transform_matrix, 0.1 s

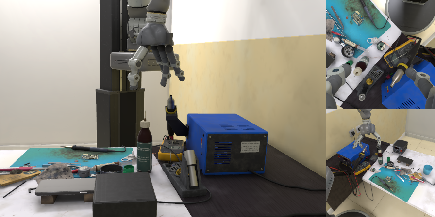R 446 -300 264, -9 -1 -100, -8 100 0, 112, tips 0 -73 176, 30 122 160, 0 63 178, -30 122 160. Camera 1140 -947 360, -69 70 -19, 71 70 3
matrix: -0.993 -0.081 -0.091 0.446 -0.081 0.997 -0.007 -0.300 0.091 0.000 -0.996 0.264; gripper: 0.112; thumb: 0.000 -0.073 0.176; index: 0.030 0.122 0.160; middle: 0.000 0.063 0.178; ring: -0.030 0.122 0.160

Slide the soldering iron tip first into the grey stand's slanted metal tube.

matrix: -0.973 -0.155 -0.169 0.415 -0.153 0.988 -0.028 -0.314 0.171 -0.001 -0.985 0.241; gripper: 0.093; thumb: 0.000 -0.064 0.176; index: 0.030 0.124 0.157; middle: 0.000 0.050 0.178; ring: -0.030 0.124 0.157
